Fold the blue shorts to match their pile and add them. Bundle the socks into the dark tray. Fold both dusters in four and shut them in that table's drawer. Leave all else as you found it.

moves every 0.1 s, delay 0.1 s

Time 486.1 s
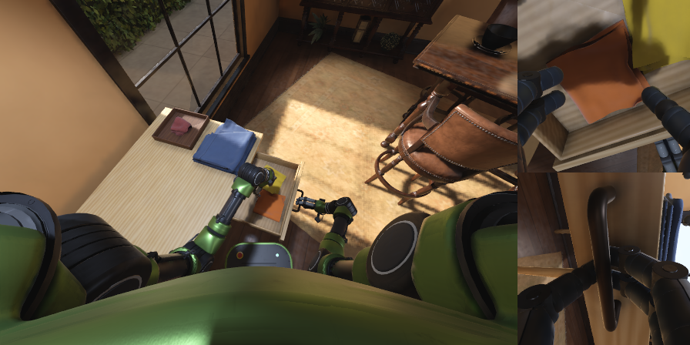C561 R553723326409525533476403509000t500496642i512501643m488501643e554653247 L507696333501600496578502562066t500542645i512458647m488459646e447653251 E500562

L516528480494496498500t500494500i500506500m500506500
L516529484494496498500t500488500i500512500m500512500
L517530490493497498500t500489500i500512500m500512500
L516530494493497498500t500498500i500501500m500501500
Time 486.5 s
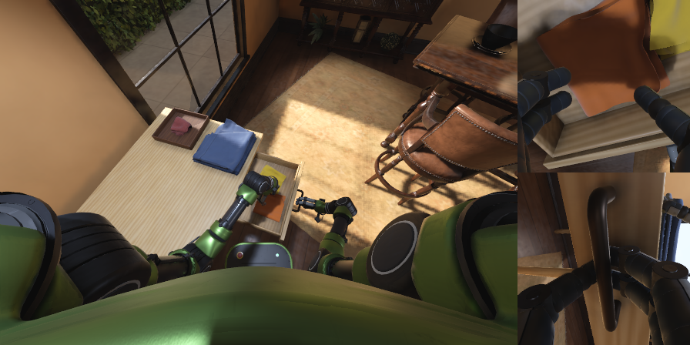C561 R553723326409525533476403509000t500496642i512501643m488501643e554653247 L513706326503599489575505566051t500534645i512466647m488466646e447653250 E500562

L514527498494497498500t500495499i500504499m500504499
L511521500496498498500t500496500i500505500m500505500
L507513500498499498500i500505500m500505500
Li500504500m500504500
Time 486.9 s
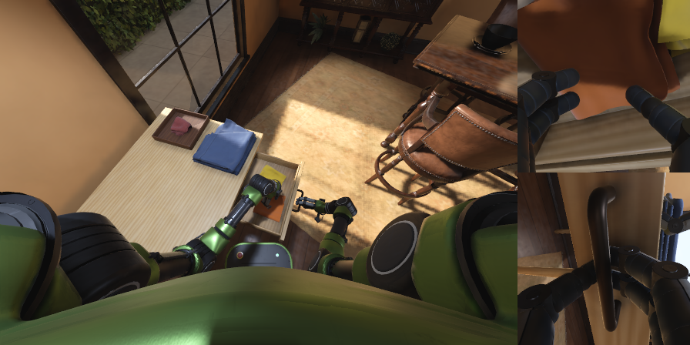C561 R553723326409525533476403509000t500496642i512501643m488501643e554653247 L518716324506598482573509568038t500527645i512472646m488472646e450653254 E500562

Lt500498500i500501500m500501500
Lt500495498i500504499m500504499
Lt500499500i500501500m500501500
Lt500496499i500503499m500503499
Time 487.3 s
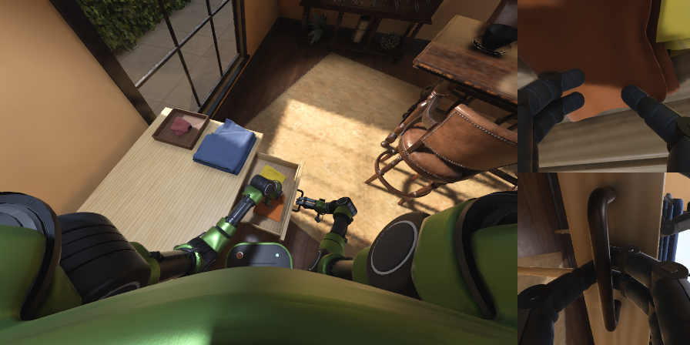C561 R553723326409525533476403509000t500496642i512501643m488501643e554653247 L519717325507598481573508568031t500524645i512476646m488476646e450652255 E500562

L500500499t500502501i500500501m500500501
L502500500
L504501500500501499500
L507502501
L508503501499501499500
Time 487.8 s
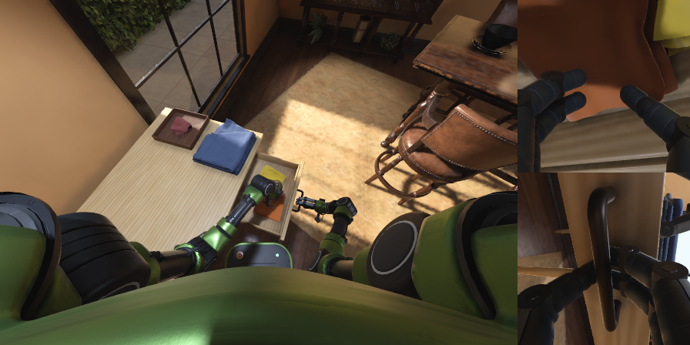C561 R553723326409525533476403509000t500496642i512501643m488501643e554653247 L520718325507598481573508567029t500523645i512477647m488477647e450652255 E500562

L509503502499501498500
L510501503499501498500
L510501503499502498500
L510500502
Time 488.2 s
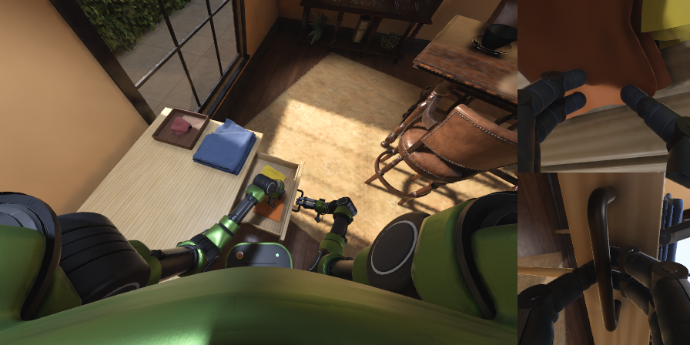C561 R553723326409525533476403509000t500496642i512501643m488501643e554653247 L523719326509598479574507566030t500524645i512477647m488477647e452652257 E500562

L510500503499501499500
L510501503499501499500
L511501503
L510502503
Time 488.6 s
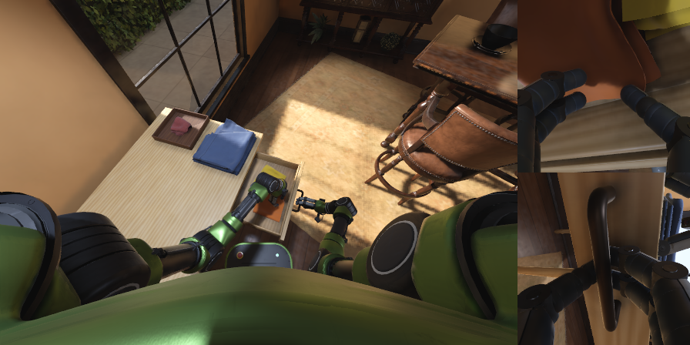C561 R553723326409525533476403509000t500496642i512501643m488501643e554653247 L527719327509597478576508565030t500524645i512477647m488477647e455651260 E500562

L507503502
L504506500
L502508500
L501509500
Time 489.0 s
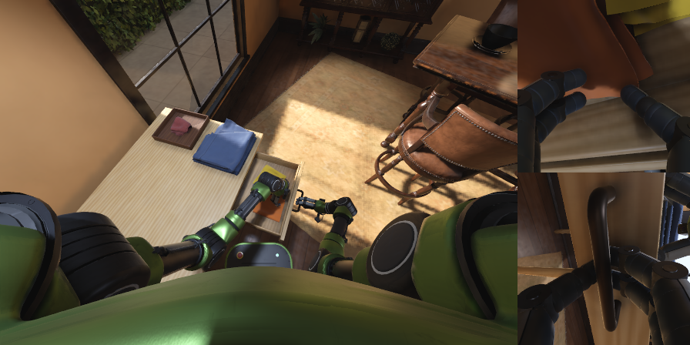C561 R553723326409525533476403509000t500496642i512501643m488501643e554653247 L529721328509597478576508565030t500524645i512477647m488477647e457651262 E500562

L500508500
L499506499
L499503499
hold
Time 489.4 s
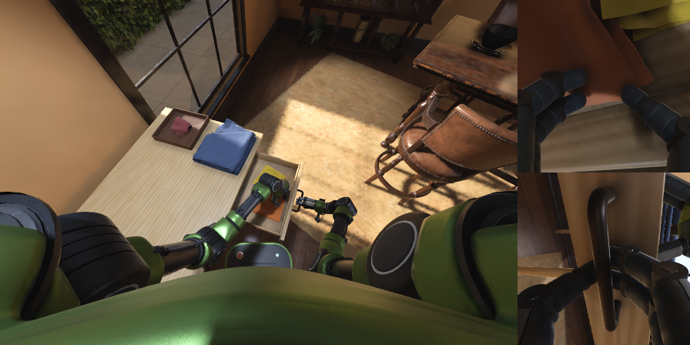C561 R553723326409525533476403509000t500496642i512501643m488501643e554653247 L530724328510597478576507565030t500524645i512477647m488477647e457651263 E500562

hold
hold
L499493499
L499486499t500501500m500499500
L498477500501500500500
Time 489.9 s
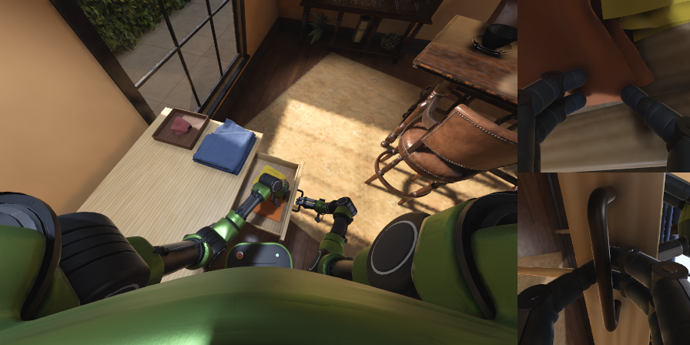C561 R553723326409525533476403509000t500496642i512501643m488501643e554653247 L530723328510597478576507565030t500524645i512477647m488477647e457651263 E500562

L496471500t500503500i500498500m500497500
L492467500503501500500m500498500
L488467500504502501500t500504500i500496500m500496500
L483468501505503502500
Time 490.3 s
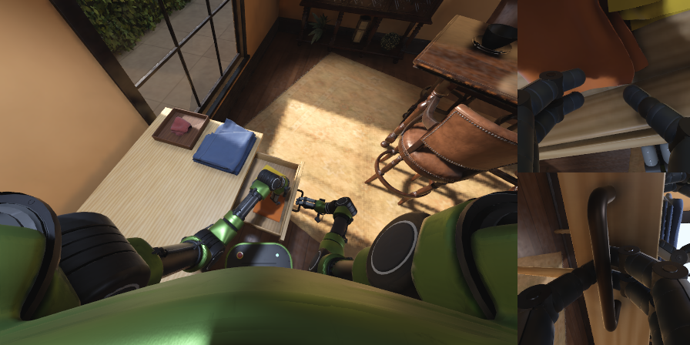C561 R553723326409525533476403509000t500496642i512501643m488501643e554653247 L528713328509598480576506565034t500526645i512475647m488475647e456651261 E500562

L480469502505503502500t500503500i500496500m500496500
L478471503505503502500t500504500i500496500m500496500
L477474504506503502500i500496500
L476475505506503502500t500506500i500493499m500494499
